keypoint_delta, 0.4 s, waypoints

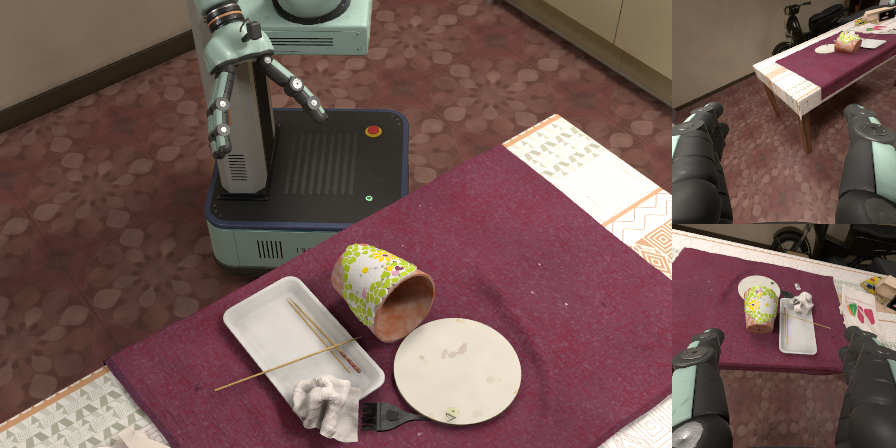R -151 976 1123, 35 62 -70, -83 -14 -54, 152, tips 0 -92 177, 15 90 178, -15 90 178. L 391 974 1840, 15 37 -92, -98 16 -9, 152, tips 0 92 177, 15 -91 178, -15 -91 178. Camera 1261, -3 73 68, 100 4 0

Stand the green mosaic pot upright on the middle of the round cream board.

R620518373455557592467580570i500500500m500500500 L500500500
